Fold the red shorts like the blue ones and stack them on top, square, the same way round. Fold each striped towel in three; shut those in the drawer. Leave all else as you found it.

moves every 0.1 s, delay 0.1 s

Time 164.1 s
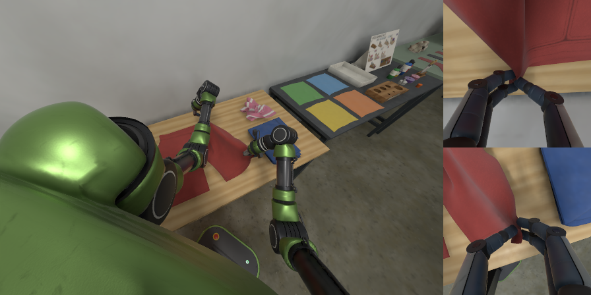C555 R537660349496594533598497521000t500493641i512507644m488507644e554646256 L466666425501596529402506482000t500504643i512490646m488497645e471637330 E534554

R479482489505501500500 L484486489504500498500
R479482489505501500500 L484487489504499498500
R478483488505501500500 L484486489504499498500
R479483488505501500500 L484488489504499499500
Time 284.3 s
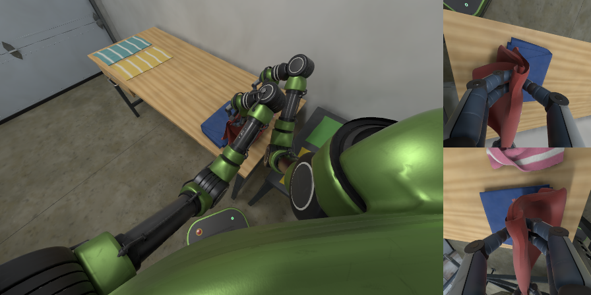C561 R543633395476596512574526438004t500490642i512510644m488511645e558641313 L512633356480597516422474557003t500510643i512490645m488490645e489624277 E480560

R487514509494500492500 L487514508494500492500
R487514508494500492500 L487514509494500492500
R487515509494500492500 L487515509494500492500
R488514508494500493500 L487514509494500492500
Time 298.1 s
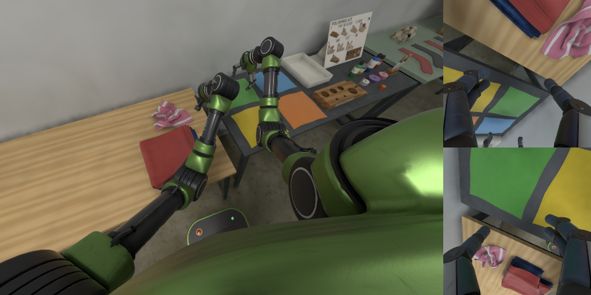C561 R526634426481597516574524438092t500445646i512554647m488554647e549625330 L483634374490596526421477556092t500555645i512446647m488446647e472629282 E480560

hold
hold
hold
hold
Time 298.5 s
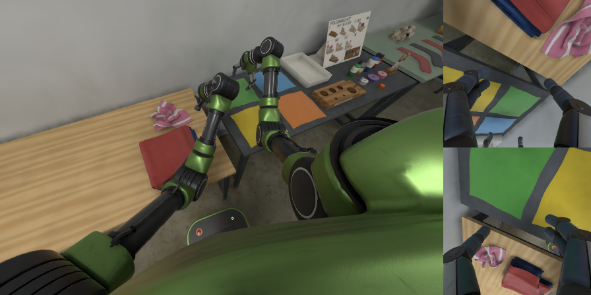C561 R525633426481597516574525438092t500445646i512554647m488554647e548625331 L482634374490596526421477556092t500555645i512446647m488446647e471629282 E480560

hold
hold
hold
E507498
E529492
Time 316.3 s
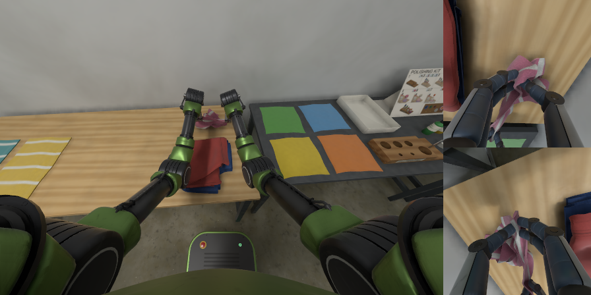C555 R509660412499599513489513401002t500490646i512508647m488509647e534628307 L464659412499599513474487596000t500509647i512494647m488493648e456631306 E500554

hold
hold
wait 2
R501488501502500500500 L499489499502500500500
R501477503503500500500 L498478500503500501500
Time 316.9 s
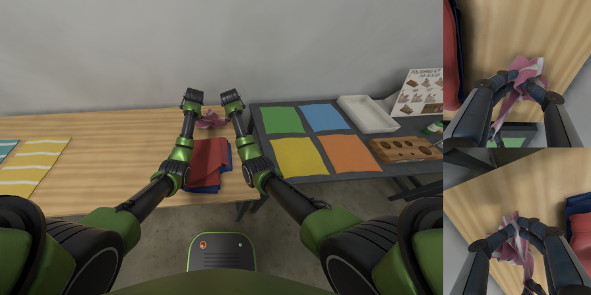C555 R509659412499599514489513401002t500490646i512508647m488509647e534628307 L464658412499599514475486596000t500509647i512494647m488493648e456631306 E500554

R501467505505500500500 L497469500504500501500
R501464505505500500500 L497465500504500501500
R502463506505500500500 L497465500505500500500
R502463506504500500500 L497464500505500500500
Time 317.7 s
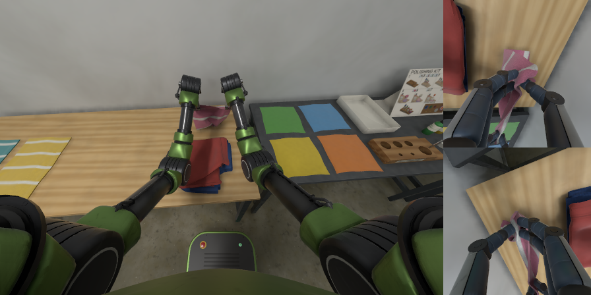C555 R509638417498597523489523403002t500490646i512508647m488509647e533623311 L463638413499597524475477594000t500509647i512494647m488493647e456629308 E500554

R503462499506501500500 L497463498506499501500
R503462499506501500500 L497463498506498501500
R503462499506501500500 L497463498506498501500
R504462499507501500500 L497463498506498500500
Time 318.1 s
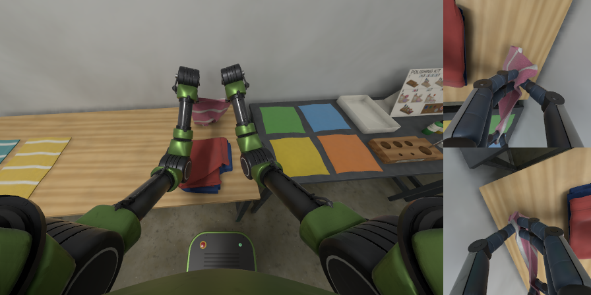C555 R509626417497596529488529405002t500489646i512508647m488509646e532621312 L462626413498595530474471592000t500509647i512494647m488493647e456627310 E500554

R504463498507501500500 L497462498506499500500
R504462498507501500500 L497462498506499501500
R503462498506501500500 L497463498506498501500
R503462499506501500500 L497463498506498501500
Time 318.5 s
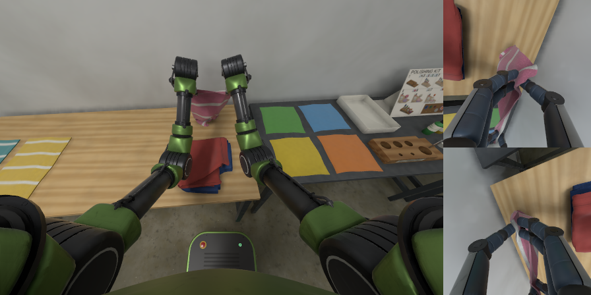C555 R509614417497593536487536407002t500489646i512508647m488509646e531619313 L462614413498593536473464589000t500509646i512494647m488493647e457625312 E500554

R504461499506501500500 L497461499506498501500
R504460499507501501500 L498460498507498501500
R504458498507501501500 L498459498507499501500
R504458498507501501500 L498459498507499501500
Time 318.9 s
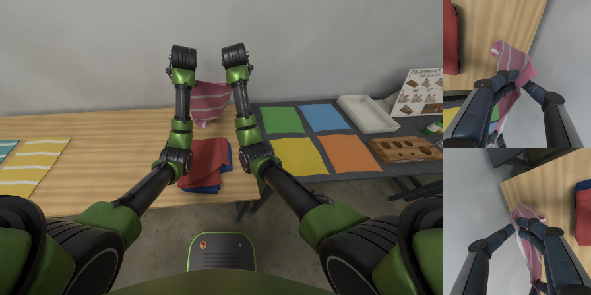C555 R509601417496590543487542410002t500489646i512508647m488509646e530616315 L462601413497590543471458586000t500509646i512495647m488493647e458621314 E500554

R503458498508502500500 L497458498507499501500
R503458498508502500500 L497458498507498501500
R503459498508502500500 L497459498507498500500
R504458498507501501500 L497458498508498500500
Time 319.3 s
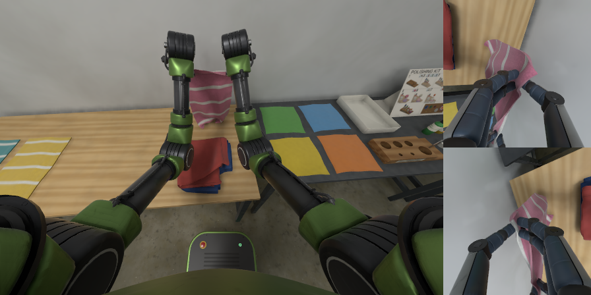C555 R509588417495586550485549414002t500489646i512508647m488509646e529612317 L462588413497587550471451582000t500509646i512495647m488493647e459616317 E500554

R504458498507501501500 L498459498508498500500
R504458499507501501500 L498458498508498501500
R504458499508502500500 L498458498507499501500i500519490
R504460499507502500500 L497460498507499501500
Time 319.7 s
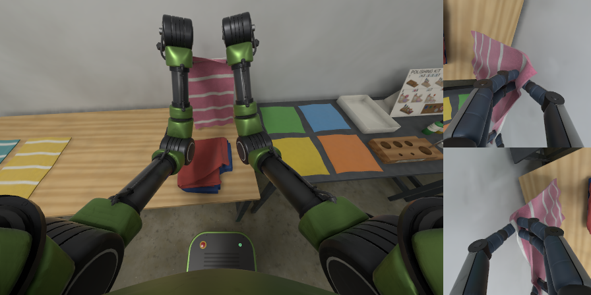C555 R509575417494582557484555418002t500489646i512508647m488508646e527607320 L462575413496582557470444577000t500509646i512495647m488493647e461611320 E500554

R503471498505502500500 L497471498
R503483498503501500500
hold
Rm500482492
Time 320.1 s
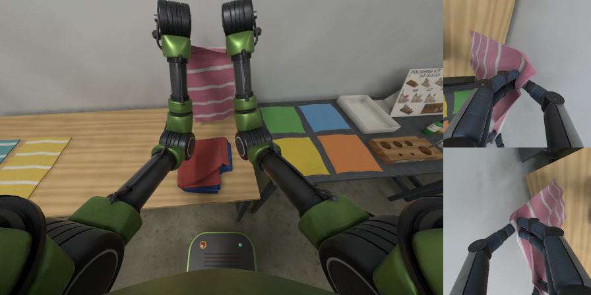C555 R509566417495579561483559421002t500489646i512508646m488508646e526602321 L462566413496579561470441575000t500509646i512495647m488492648e461607322 E500554

hold
hold
hold
hold
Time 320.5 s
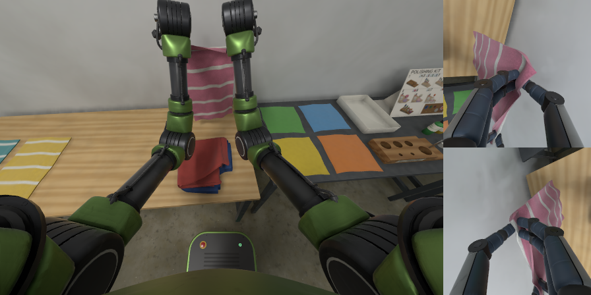C555 R509566417495579561483559421002t500489646i512508646m488508646e526602321 L462566413496579561470441575000t500509646i512495647m488492648e461606322 E500554

hold
hold
hold
hold
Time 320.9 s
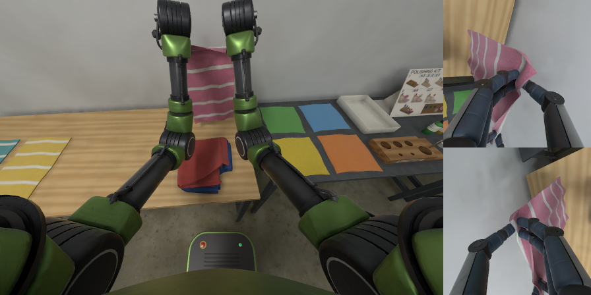C555 R509566417495579561483560422002t500489646i512508646m488508646e526602321 L462566413496579561470441575000t500509646i512495647m488492648e461606322 E500554

hold
hold
hold
hold
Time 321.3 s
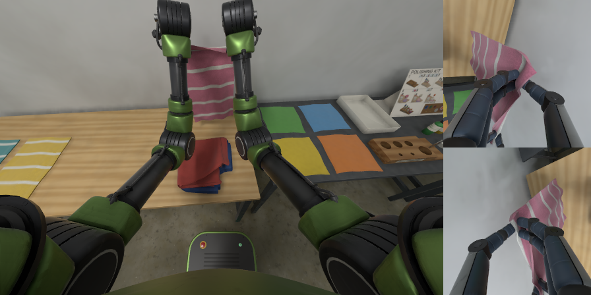C555 R509566417495579561483560422002t500489646i512508646m488508646e526602321 L462566413496579561470441575000t500509646i512495647m488492648e461606322 E500554

hold
hold
hold
hold
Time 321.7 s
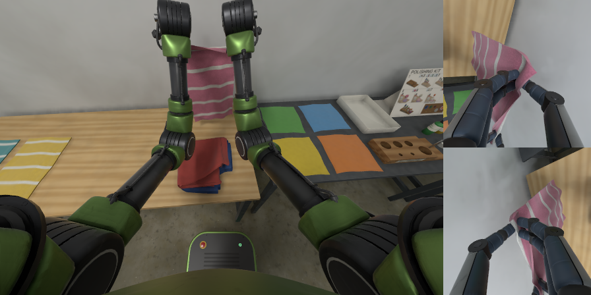C555 R509566417495579561483560422002t500489646i512508646m488508646e526602321 L462566413496579561470441575000t500509646i512495647m488492648e461606322 E500554

hold
hold
hold
hold
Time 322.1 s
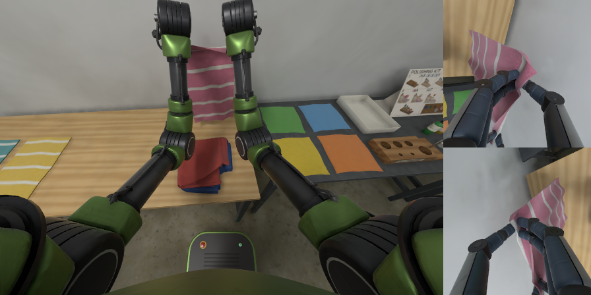C555 R509566417495579561483560422002t500489646i512508647m488508646e526602321 L462566413496579561470441575000t500509646i512495647m488492648e461606322 E500554

hold
hold
hold
hold
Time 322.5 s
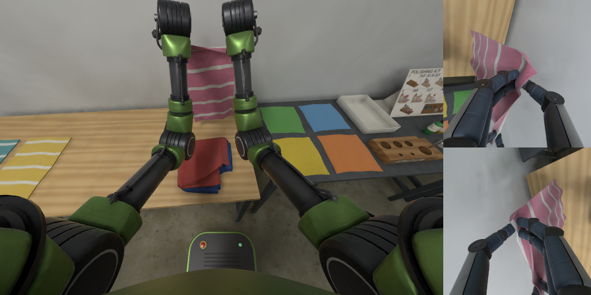C555 R509566417495579561483560422002t500489646i512508647m488508646e526602321 L462566413496579561470441575000t500509646i512495647m488492648e461606322 E500554

hold
hold
hold
hold
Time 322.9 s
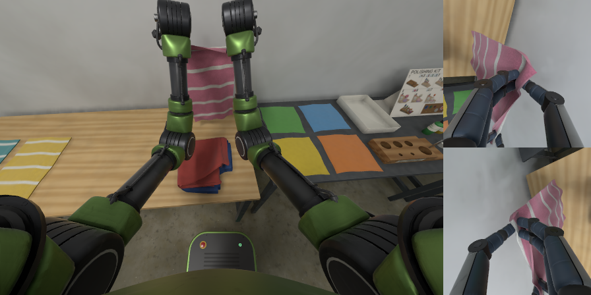C555 R509566417495579561483560422002t500489646i512508647m488508646e526602321 L462566413496579561470441575000t500509646i512495647m488492648e461606322 E500554

hold
hold
hold
hold
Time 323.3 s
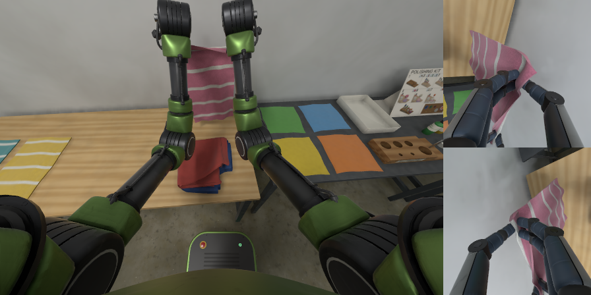C555 R509566417495579561483560422002t500489646i512508647m488508646e526602321 L462566413496579561470441575000t500509646i512495647m488492648e461606322 E500554

R501502499 L499495499
R500504499 L501492499
R500505499 L501491499
hold
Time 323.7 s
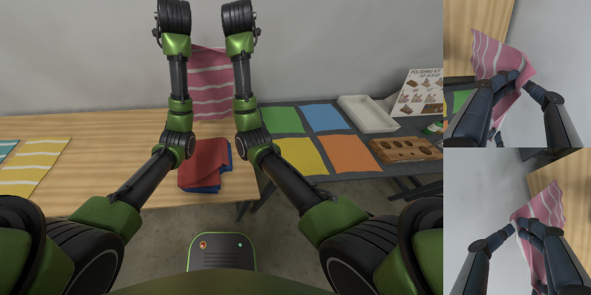C555 R509567417495579561483560422002t500489646i512508647m488508646e526603321 L462565413496579561470440574000t500509646i512495647m488492648e462606323 E500554

hold
hold
R501499498
hold
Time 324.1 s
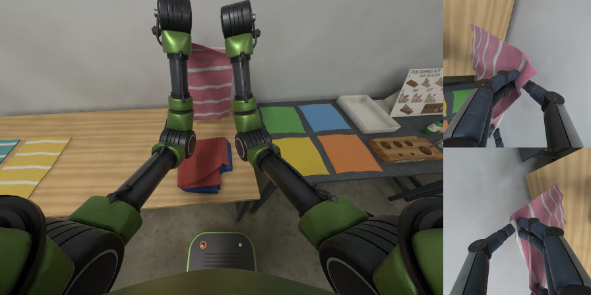C555 R509567417495579561483560422002t500489646i512508647m488508646e526603321 L462564413495579561470440574000t500509646i512495647m488492648e462605323 E500554

hold
B500502500
B500506500
R501499499 B500513501
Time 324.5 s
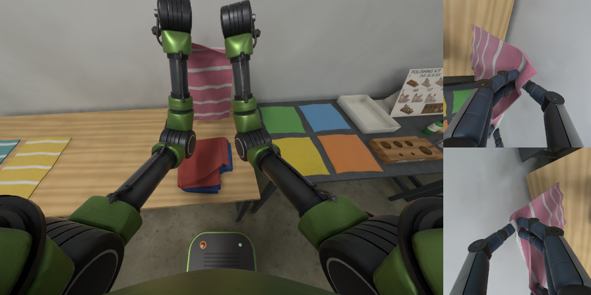C555 R509567417495579561483560422002t500489646i512508647m488508646e525603321 L462564413495579561470440574000t500509646i512495647m488492648e462605323 E500554

B500519501
L495500499 B499525502
B499531502
B499537502
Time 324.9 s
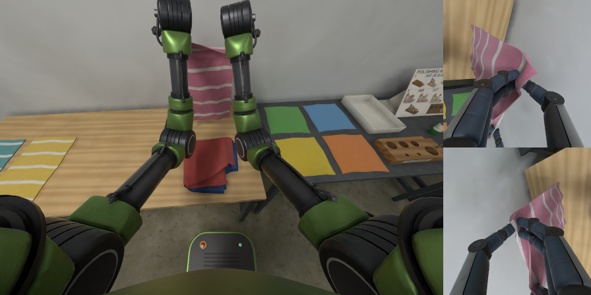C555 R509567417495579561483559422002t500489646i512508647m488508646e527603321 L462564413495579561470440574000t500509646i512495647m488492648e463605323 E500554

B499542502
B499546503
B499551504
B499555504
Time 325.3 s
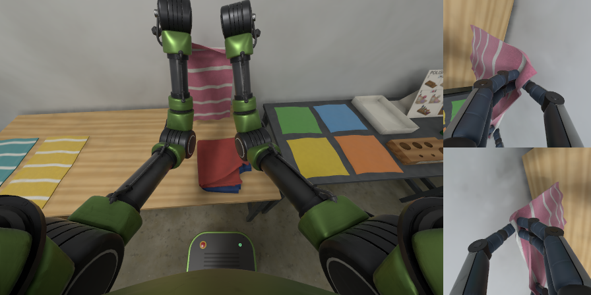C555 R509567417495579561483560422002t500489646i512508647m488508646e528603321 L462564413495579561470440574000t500509646i512495647m488492648e464605323 E500554

B499559504
B499563504
B499566504
B498568504
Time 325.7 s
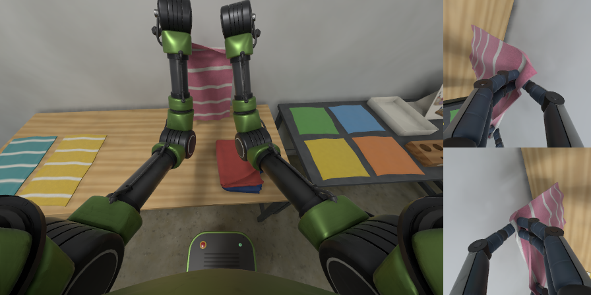C555 R509567417495579561483559422002t500489646i512508647m488508646e529603321 L462564413495579561470440574000t500509646i512495647m488492648e465605323 E500554

B498570505
B498572505
B499573505
B499573505
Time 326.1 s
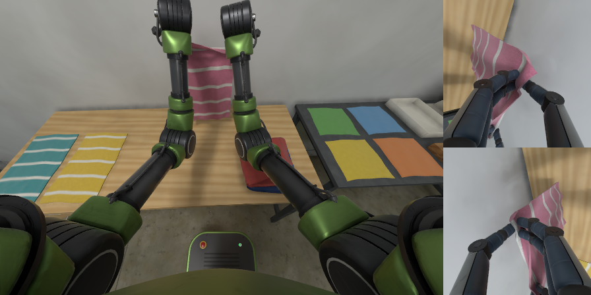C555 R509567417495579561483560422002t500489646i512508647m488508646e530603321 L462564413495579561470440574000t500509646i512495647m488492648e466605323 E500554

B499573505
B498572504
B498571504
B498569505
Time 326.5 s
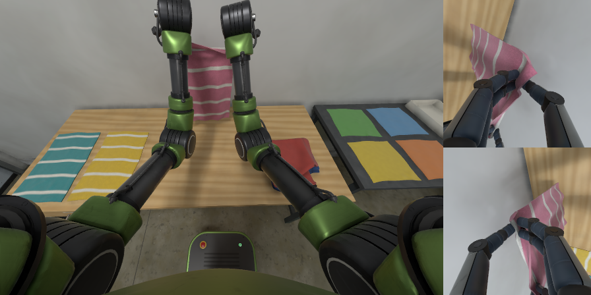C556 R509567417495579561483559422002t500489646i512508647m488508646e530603321 L463564413495579561470441574000t500509646i512495647m488492648e466605323 E500554

B499567505
B499564504
B499561503
B499558504
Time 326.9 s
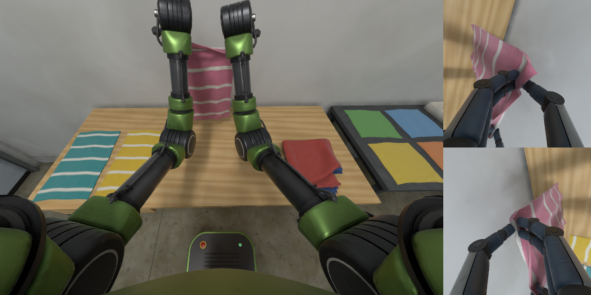C555 R509567417495579561483560422002t500489646i512508647m488508646e530603321 L463564413496579561470441574000t500509646i512495647m488492648e466605323 E500554

B499554504
B499549503
B499544503
B499539503
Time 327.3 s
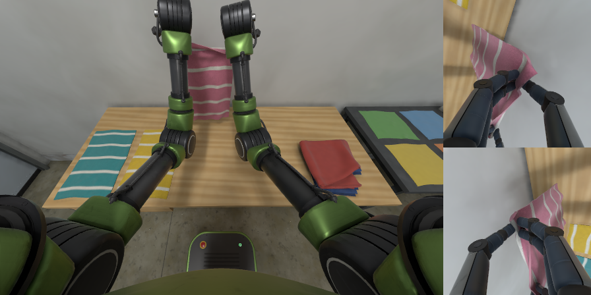C555 R509567417495579561483560422002t500489646i512508647m488508646e529603321 L463564413496579561470441574000t500509646i512495647m488492648e465605323 E500554

B499534502
B499528501
B500522501
B500516501
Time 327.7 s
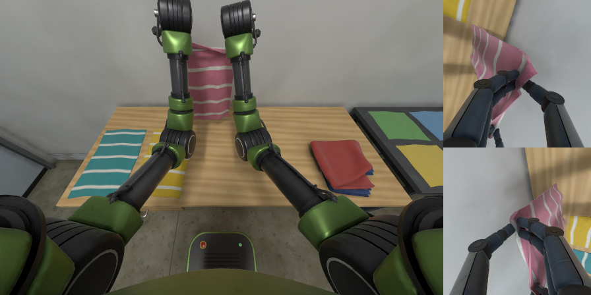C555 R509567417495579561483560422002t500489646i512508647m488508646e528603321 L463564413496579561470441574000t500509646i512495647m488492648e464605323 E500554

B500511501
hold
hold
hold
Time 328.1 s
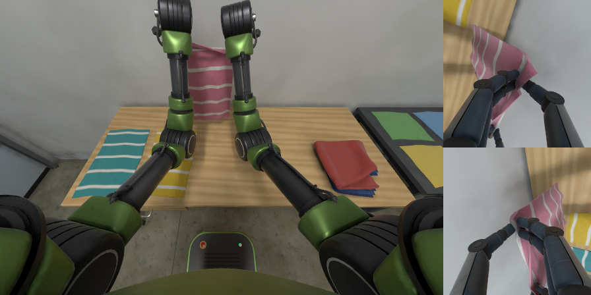C555 R509567417495579561483560422002t500489646i512508647m488508646e527603321 L463564413496579561470441574000t500509646i512495647m488492648e463605323 E500554

hold
hold
hold
R499499499500500500500 L499499499500500500500
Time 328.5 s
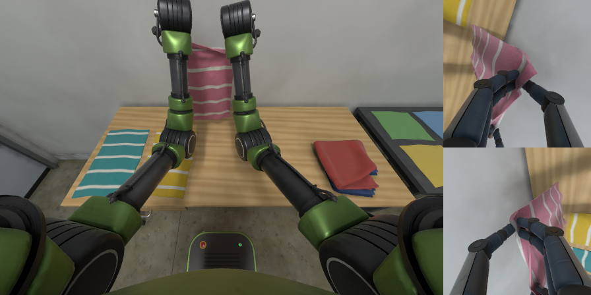C555 R509567417495579561482560422002t500489646i512508647m488508646e526603321 L462564413495579561470440574000t500509646i512495647m488492648e462605323 E500554

hold
R501499498 L501499498
hold
hold
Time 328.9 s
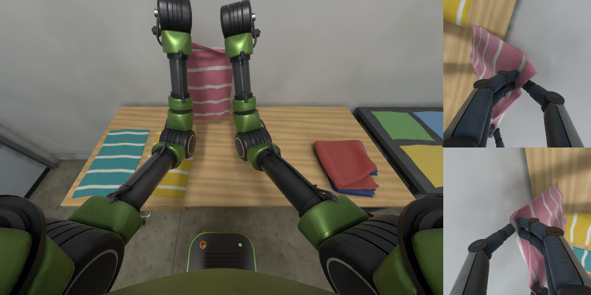C555 R509567417495579561482559421002t500489646i512508647m488508646e526603321 L463564413496579561470440574000t500509646i512495647m488492648e462605323 E500554

hold
hold
hold
L500499499
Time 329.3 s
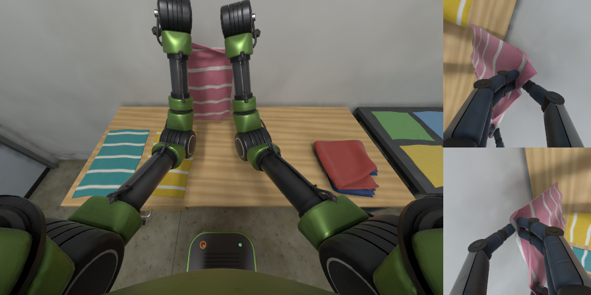C555 R509567417495579561482559421002t500489646i512508647m488508646e526603321 L463564413496579561470440574000t500509646i512495647m488492648e462605323 E500554

hold
hold
hold
hold
hold
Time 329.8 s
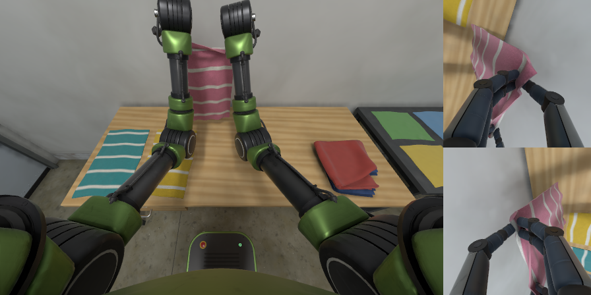C555 R509567417495579561482559421002t500489646i512508647m488508646e526603321 L463564413496579561470441574000t500509646i512495647m488492648e462605323 E500554

R510504495500501500500 L508503496500501500500
R519508491499502500500 L517508492499502500500
R526512488499503500500 L525511489
R529512487499504499500 L527512488498502500500
R530513486499504499500 L528512489498503500500
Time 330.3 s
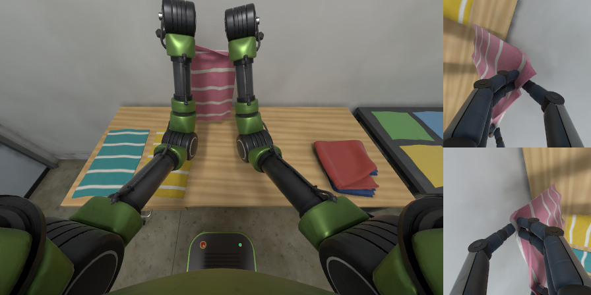C555 R513569415495579561481559421002t500489646i512508647m488508646e528606320 L467566411497579561471441575000t500509646i512495647m488492648e465606322 E500554

R529513486499504499500 L527512489
R528514486498503500500 L526513489499503500500
R527514486498503500500 L525513488499503500500
R520516485 L518515486
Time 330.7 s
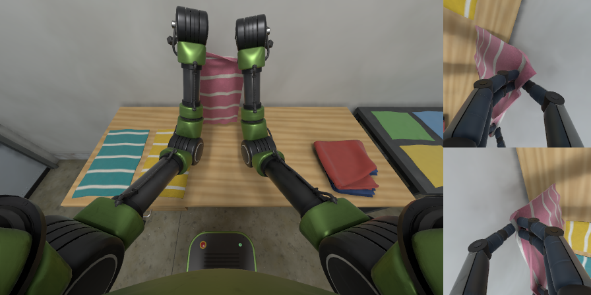C555 R522574411498580560478558422002t500489646i512508647m488508646e532612319 L476570408499580559473442577000t500509646i512495647m488492648e469609319 E500554

R512519483 L510519484499501500500
R504521482499501499500 L503521482
R501522481 L500522482498500500500
R500522481 L499522481
